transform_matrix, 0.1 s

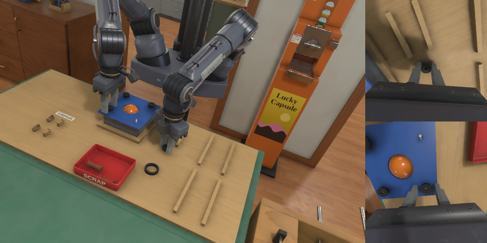R 560 -163 92, 0 0 -100, 97 -22 0, 40. L 612 54 30, 0 0 -100, 60 80 0, 23. Base. Camera 1283 116 634, -81 -3 -59, -17 97 18
right matrix: 0.223 0.975 -0.002 0.560 0.975 -0.223 -0.001 -0.163 -0.002 -0.002 -1.000 0.092; gripper: 0.040
left matrix: -0.796 0.605 0.001 0.612 0.605 0.796 -0.002 0.054 -0.002 -0.001 -1.000 0.030; gripper: 0.023
base: 0.000 0.000 0.000

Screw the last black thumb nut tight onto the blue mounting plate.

right matrix: 0.184 0.983 -0.003 0.558 0.983 -0.184 -0.001 -0.166 -0.001 -0.003 -1.000 0.111
left matrix: -0.840 0.543 0.001 0.611 0.543 0.840 -0.002 0.052 -0.002 -0.001 -1.000 0.060; gripper: 0.001
